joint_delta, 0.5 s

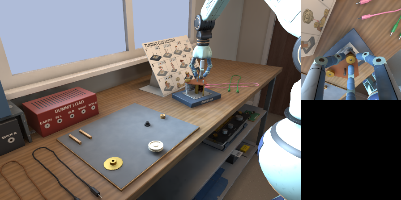R joints 29 38 89 5 47 143, 476 -269 914, 0 0 -100, -100 -10 0, 32, tips 0 -24 146, 21 12 146, -21 12 146. Torso joints 286. Base. Camera -57 641 1234, 64 -65 -40, -72 -69 -3

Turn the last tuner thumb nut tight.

R499501498497501087501t500500500i500500500m500500500 B500500500
